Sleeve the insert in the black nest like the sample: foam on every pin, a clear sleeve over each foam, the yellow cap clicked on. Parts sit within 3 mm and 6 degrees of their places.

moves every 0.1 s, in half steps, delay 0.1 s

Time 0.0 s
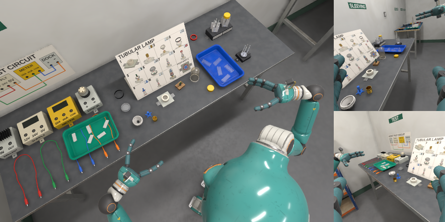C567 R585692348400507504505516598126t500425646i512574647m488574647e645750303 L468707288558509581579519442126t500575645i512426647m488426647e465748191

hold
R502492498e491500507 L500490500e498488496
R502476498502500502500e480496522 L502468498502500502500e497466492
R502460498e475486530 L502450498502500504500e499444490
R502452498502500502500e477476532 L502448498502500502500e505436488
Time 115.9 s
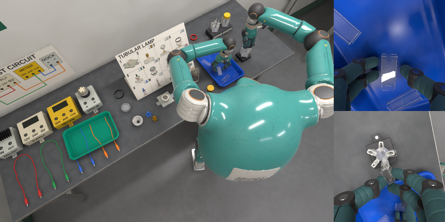C567 R605734451512599500527497404001t500489645i512510647m488504645e657680406 L570765430499600500600501508031t500525645i512476647m488477647e501701403

hold
hold
Lm500499500
hold
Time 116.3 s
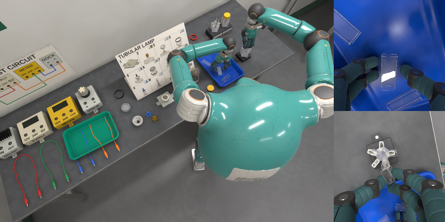C567 R605734451512599500527497404001t500489645i512510647m488504645e657680406 L570765430499600500600501508031t500525645i512476647m488477647e502701403

R502500502
hold
R502500502
hold
R500502500
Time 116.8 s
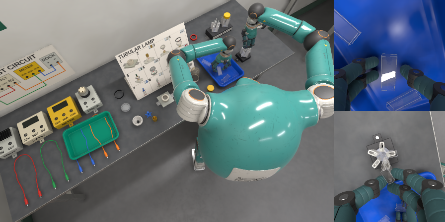C567 R605734452512599500527497404001t500489645i512510647m488504645e657680406 L570765430499600500600501508031t500525645i512476647m488477647e501701403

R500506500
R500510500
R500508500
R500504500 Lm500499499
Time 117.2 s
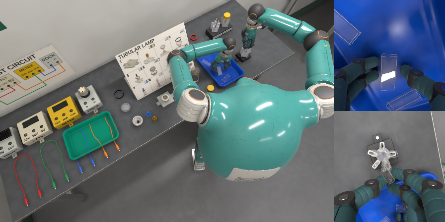C567 R605736452512599500527497404001t500489645i512510647m488504645e657681405 L570765430499600500600501508031t500525645i512476647m488477647e501701403

R500502500
hold
Lm500500501
Lt500496500i500504500m500502501
R502502500498500502500 Lt500495500i500505500m500503501
R502506500498500504500 Li500505500m500505500
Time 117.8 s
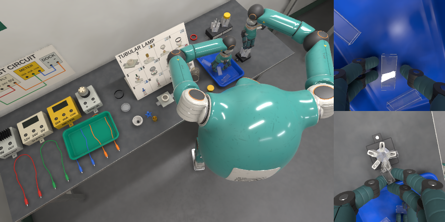C567 R605736452512599500527497404001t500489645i512510647m488504645e657681405 L570765430499600500600501508031t500525645i512476647m488476646e501701403

R504510502497498506500 L500500500t500499500i500501500m500502500
R506514503497494508500 Lt500499500i500501500m500502500
R504520502495490508500 Lt500499500
R502526502495488506500
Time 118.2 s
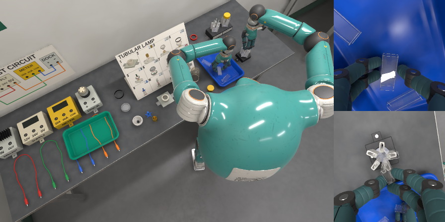C567 R606738452507600498529496404001t500489645i512510647m488504645e659683405 L570765430499600500600501508023t500520645i512481647m488479647e501701403

R500532500498488504500 Lt500499500i500501500m500501500
R500532500500490502500
R500524500500494500500 L500498500
R500514500t500503499i500494498 Lt500499500i500501500
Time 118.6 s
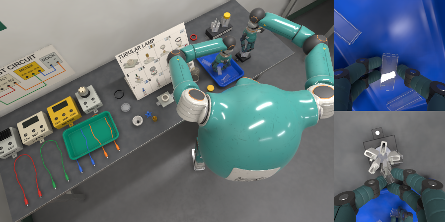C567 R606745452505600496537495407001t500489645i512510647m488504645e659686404 L570765430499600500600501508022t500520645i512481647m488480647e501701403

R502506500t500501500i500498499 L500494500m500501500
Rt500499500i500501500m500501500 L500486500e500500500
Rt500498500i500502500m500503500 L500468500500498500500t500498500i500502500
Rt500497500i500503500m500504500 L502454500500496498500
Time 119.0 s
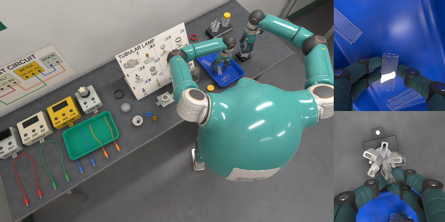C567 R607747452505600496538494408002t500488646i512511648m488504645e659687404 L570763430499600500600501508022t500519646i512481647m488480647e501700403

R500490500t500496499i500503499m500504500 L502442504503486492500
R500478500t500497500i500504500m500504501 L503442506503476486500
R498458500t500499500i500502500m500506501 L505448509502464478500t500499499
R498446498502496502500m500506501 L509458509503456472500i500501499
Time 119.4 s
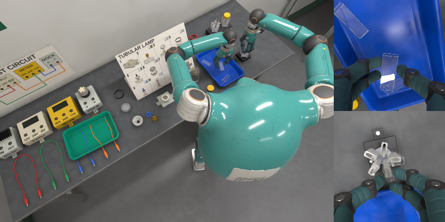C567 R607744452505600496538494408010t500484645i512514647m488508645e659686404 L571751431505600502598495519021t500519646i512482647m488480647e498696403

R500444496503490508500i500499499 L509464511503452470500
R501450494507484515500t500498500i500502499m500505501 L511466513501450468500
R501458490510474523500 L511466513497450466500
R501466486513466529500i500502500 L509466513495452465500m500502500
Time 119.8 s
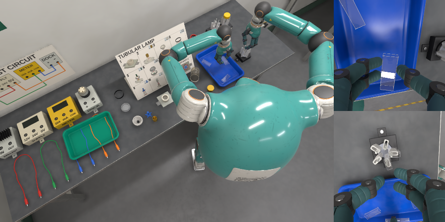C567 R606733452499600499544500410013t500484645i512515647m488514646e663681403 L573743434525596509582474551021t500519645i512482647m488480647e491698401

R501472486515462534500m500502500 L511468511493454465500
R499474486517462534500 L513468513490456463500
R499476486521462534500 L514472518488456461500m500501499
R500476484525462533500 L516476520486458460500
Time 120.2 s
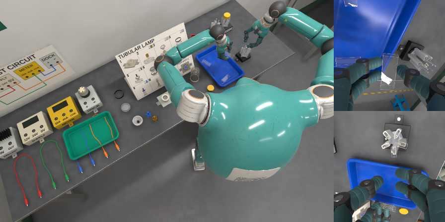C567 R606726449474596508565523427017t500482645i512517647m488517647e677683396 L576735437546587516549460577021t500519645i512482647m488481647e485704396

R500478482527464533500 L518480520484460460500
R498482480529466531500 L522482522482462462500
R496488478531468529500 L524492521483470468500
R492492477529470527500 L524502519488478477500
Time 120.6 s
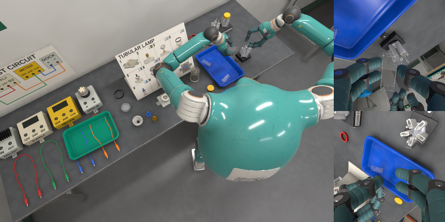C567 R605721445449585516572552455018t500482645i512517647m488517647e689688386 L581730441564574523510462592021t500519645i512482646m488481646e483712392

R486506482524476523500 L523508514493488485500
R477516492518484518500 L517512510497494494500
R470524501511490509500 L508508505500498498500
R469528507
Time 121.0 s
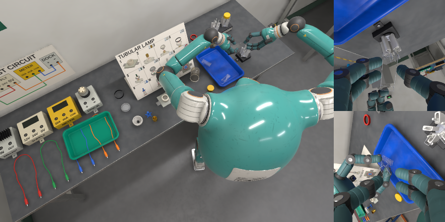C567 R601721442432571521568571480018t500482645i512517647m488517647e694695379 L586731445569567526495468595021t500519645i512482646m488481646e487716390

R475524506
R486514503500500502500
R496506502
hold
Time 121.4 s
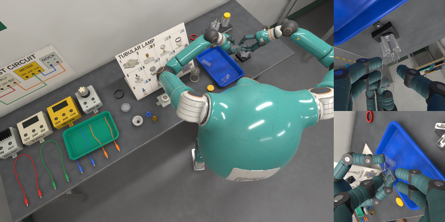C567 R596726443431569521567572483018t500482645i512517647m488517647e690699381 L586731445570567526495468595021t500519645i512482646m488481646e487717390

hold
R498502498504506500500
R496504496508508501500t500503499i500497499m500497499
R498502496506506501500t500503500i500497500m500497500
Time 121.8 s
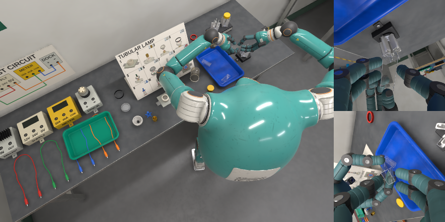C567 R596726443431569523567572482018t500482645i512517647m488517647e691699380 L586731445570567526495468595021t500519645i512482646m488481646e487717390

Rt500504500i500495500m500496500
R500500502t500504501m500496501
Rt500504500i500496500m500496500
R500500500t500505500i500495500m500495500
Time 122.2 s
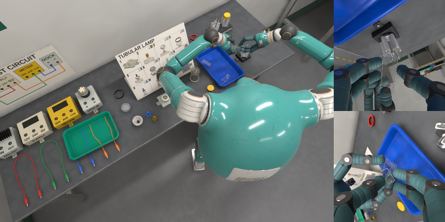C567 R596726443432568526566573483010t500486645i512513646m488513647e692699379 L586731445570567526495468595021t500519645i512482646m488481646e487717390

Rt500503500i500495500m500494500
Rt500500499i500500499
Rt500500499i500501499m500495500
Rt500505498i500496498m500499499
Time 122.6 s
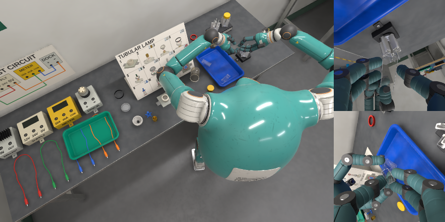C567 R596726443432568526566573483004t500488646i512511647m488508647e691699379 L586731445570567526495468595021t500519645i512482646m488481646e487717390

Rt500508498i500493498m500498498
Rt500507498
hold
hold
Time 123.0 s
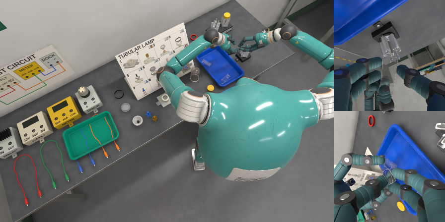C567 R596726443432568526566573483001t500490645i512512647m488505645e691699379 L586731445570567526495468595021t500519645i512482646m488480646e487717390

Lm500501500
Lt500501500i500501500m500501500
Lt500502500i500498500m500498500
Lt500503500i500497500m500497500
hold
Lt500502500i500498500m500499500
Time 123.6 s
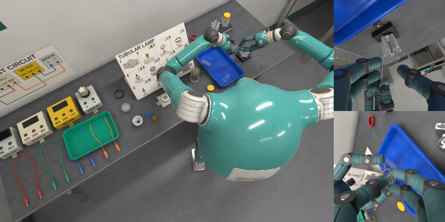C567 R596726443432568526566573483001t500490645i512512647m488504645e691699379 L586731445570567526495468595024t500521645i512480647m488479647e487717390

L496496498
L486488495i500499500
R504496498 L477478488498498502500
R508490497498502500500 L472472479496496504500
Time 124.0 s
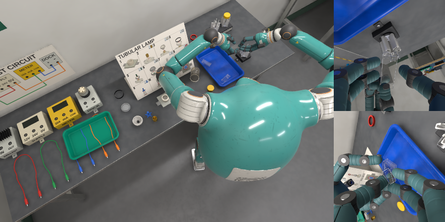C567 R596726443432568526566573483001t500490645i512512647m488504645e691699379 L585730444570567526495468595028t500523645i512479647m488478647e486716390

R514486497492506499500 L475474467491494507500t500502500i500498500m500499500
R516482502484514498500 L482482456483490510500
R513484507474522495500 L493490449478486514500e505490511
R509488513467530493500 L497498445476482516500
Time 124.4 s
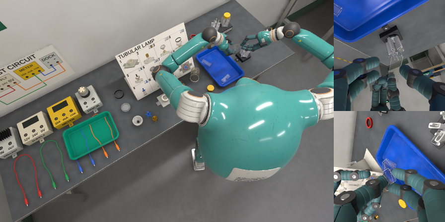C567 R598724442433570526565571474001t500490645i512512647m488504645e693697379 L579725437565572525492474596030t500524645i512477647m488477647e482713390

R505492515463536492500 L500500444476480518500
R502494516463540492500 L502498444478480518500
R502496516463542490500 L502500444478480518500
R502496518463542490500 L502502444478480518500
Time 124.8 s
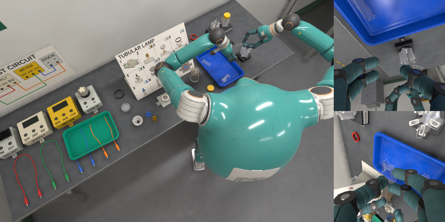C567 R600722445443579522557557440001t500490645i512512647m488504645e689692385 L579725425551584520480489597031t500525645i512476647m488477647e485710394

R502496518467544491500 L503508452478480518500
R504498519469544489500 L501520466480478520500e530484517
R504498519469544487500 L502534480482478520500e522476518
R502498518471546487500 L501546492482478520500e521482514
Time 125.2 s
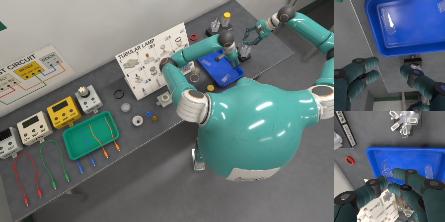C567 R601721449456588516535534413001t500490645i512512647m488504645e682687392 L578727414535593514465500594031t500525645i512476647m488477647e492707398

R502502518471548487500 L502556498482476520500e523488512
R502498518473548485500 L504556502486476521500e525484515
R502498516476548483500 L502558502488476521500e529492511
R502498518480550484500 L502556502488478521500e529490511
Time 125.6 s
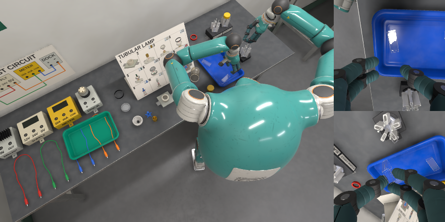C567 R602721452467594510507513401001t500490645i512512647m488504645e674682398 L578737413520598507450504587031t500525645i512476647m488477647e497703401

R502498518482550484500 L502556502490480519500e527488509
R502500518482550482500 L500556502492482515500e524502502
R502498518484552482500 L502548500495488510500
R502498518486550480500 L500534500
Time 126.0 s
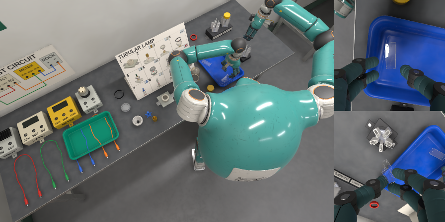C567 R603721456482598504470498405001t500490645i512512647m488504645e664677403 L578750413504600501436502577031t500525645i512476647m488477647e503702402

R502498518488550479500 L500520500498498502500
R502500518492550479500
R503508514494544483500t500504498i500492497
R501516512493534487500
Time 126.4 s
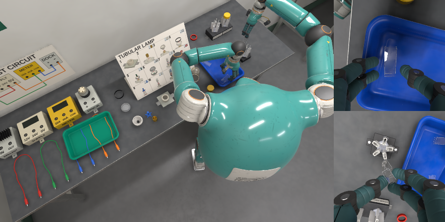C567 R604721460499600497432497427001t500490645i512512647m488504645e654674407 L578756413500600499433501574031t500525645i512476647m488477647e505705402

R501520508495522491500
R500520504498510496500
R500516500500502498500
hold
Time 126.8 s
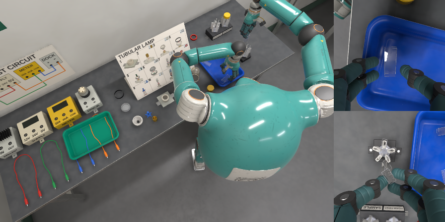C567 R604724462505600492420499441001t500490645i512512647m488504645e648674408 L578756413500600499433501574031t500525645i512476647m488477647e505705402

hold
hold
hold
R502504500498504502500 L491508509502500500500
R504508500496508502500 L482514518504498502500
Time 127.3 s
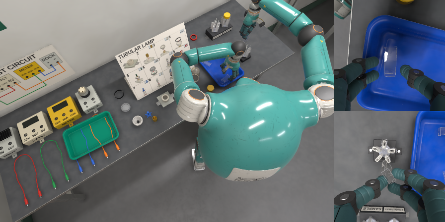C567 R604725462505600493420500440001t500490645i512512647m488504645e648675408 L578756413500600499433501574031t500525645i512476647m488477647e505705402

R502514500496510502500 L478520520504496502500
R502516500496510504500 L482520518504496502500
R502522500 L489518511
R500524500 L495512506
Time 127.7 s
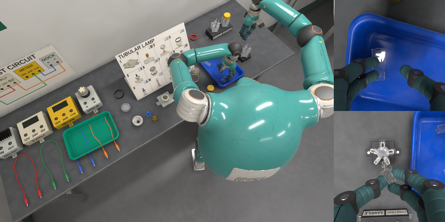C567 R605728462502599489416496446001t500490645i512512647m488504645e648676408 L574760417499600501431498572031t500525645i512476647m488477647e502705401

R500524500 L498508504
R500518500 L495504508
R500512500 L493500513
R500508498 L490500515
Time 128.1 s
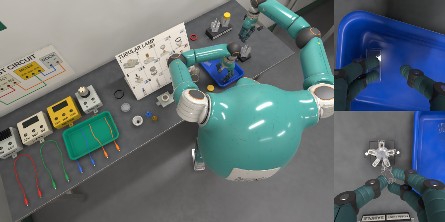C567 R605733462502599489415496447001t500490645i512512647m488504645e648679408 L573762419499600502431498572031t500525645i512477646m488477647e501706400

L493496511
R500502500 L498492504
L507488493498500500500
L514488483498500498500
